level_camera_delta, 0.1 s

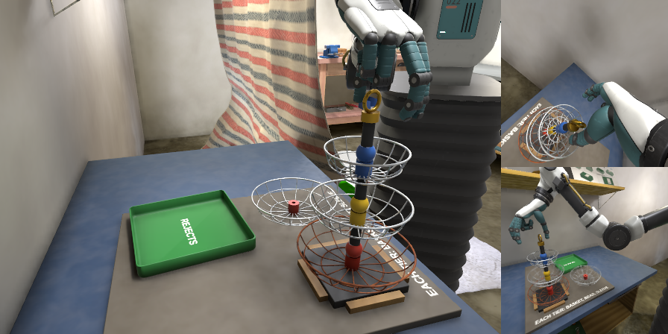R 176 107 458, 0 100 0, 37 0 -93, 83, tips 15 -2 125, 24 96 126, 6 96 126, -10 40 66, -21 39 60. Base. Camera 1290, -1 40 92, 100 2 0

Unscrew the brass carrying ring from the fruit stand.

R501500501500500500499t500500500i500500500m500500500r500500500l500500500 B500500500
